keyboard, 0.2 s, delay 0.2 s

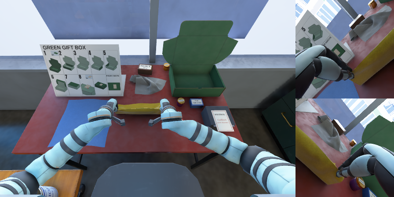R 77 588 356, 0 97 26, -1 -26 97, 0, tips 12 34 106, 14 45 106, 5 38 53. L -163 586 355, 1 97 25, 0 25 -97, 0, tips 13 -32 106, 16 -42 105, 6 -38 53. Base. Head 0 52. Camera 1464, 0 81 58, 100 0 0

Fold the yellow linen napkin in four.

R> f11 s13 i3 L> f11 s13 i3
